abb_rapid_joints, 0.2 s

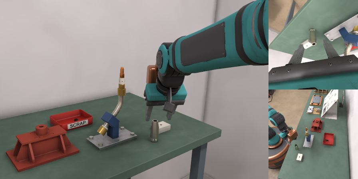R joints 21 -19 126 0 45 1, 521 -178 902, 44 -17 -88, 38 93 1, 59. Camera -84 340 1222, 78 -55 -29, -56 -82 3
MoveAbsJ [21.1,-19.0,126.0,0.0,45.0,1.2], vmax, fine, tool0;
g_MoveTo 59.0;

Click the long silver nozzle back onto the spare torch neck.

MoveAbsJ [21.1,-18.6,126.6,-0.2,43.7,0.4], vmax, fine, tool0;
